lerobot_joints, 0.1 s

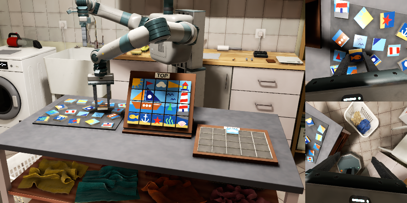R joints 115 53 -94 115 -69 98 -96, 508 -280 300, 0 0 -100, -35 -94 0, 128. L joints 104 37 -122 102 96 -64 128, 604 220 53, 0 -1 -100, 92 -39 0, 51. Torso joints 670. Base. Camera 1128 1608 610, -48 -81 -35, -86 51 0
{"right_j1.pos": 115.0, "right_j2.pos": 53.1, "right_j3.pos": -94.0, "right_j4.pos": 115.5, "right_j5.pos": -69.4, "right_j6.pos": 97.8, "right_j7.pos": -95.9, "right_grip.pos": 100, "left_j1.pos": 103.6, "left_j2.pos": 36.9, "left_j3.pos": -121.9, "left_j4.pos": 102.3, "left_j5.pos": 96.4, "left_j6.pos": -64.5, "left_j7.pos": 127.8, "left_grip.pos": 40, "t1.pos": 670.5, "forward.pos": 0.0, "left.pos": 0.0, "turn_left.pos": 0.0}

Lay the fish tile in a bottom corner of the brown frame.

{"right_j1.pos": 115.0, "right_j2.pos": 53.1, "right_j3.pos": -94.0, "right_j4.pos": 115.5, "right_j5.pos": -69.4, "right_j6.pos": 97.8, "right_j7.pos": -95.9, "right_grip.pos": 100, "left_j1.pos": 103.8, "left_j2.pos": 41.2, "left_j3.pos": -121.3, "left_j4.pos": 96.5, "left_j5.pos": 98.4, "left_j6.pos": -67.3, "left_j7.pos": 115.8, "left_grip.pos": 35, "t1.pos": 670.4, "forward.pos": 0.0, "left.pos": -0.1, "turn_left.pos": 0.0}
